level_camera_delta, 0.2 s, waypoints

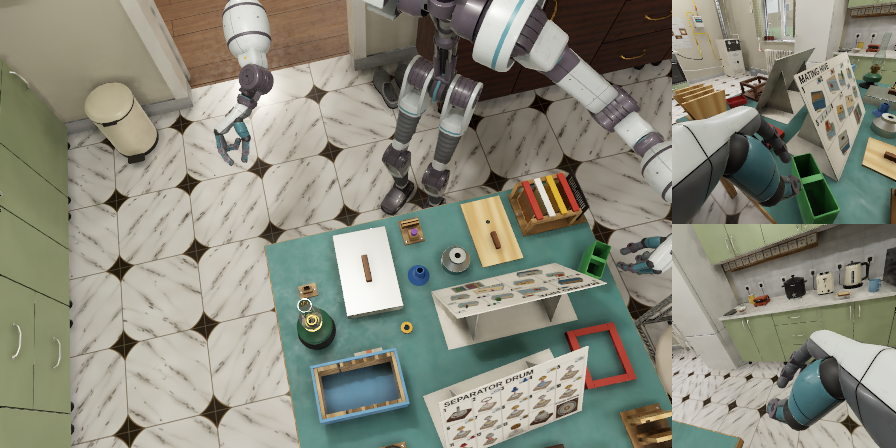R -412 1418 849, 14 71 -70, -98 -1 -20, 4, tips 30 36 153, 30 79 155, 8 43 95. L 762 1505 508, -46 87 19, 43 3 90, 6, tips 30 -35 154, 30 -80 154, 7 -43 95. Base. Camera 1661, -6 92 39, 100 7 0

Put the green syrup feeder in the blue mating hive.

R500500500500500500499t500500500m500500500 L494506502500500500500t500500500i500499500m500500501 B500500500
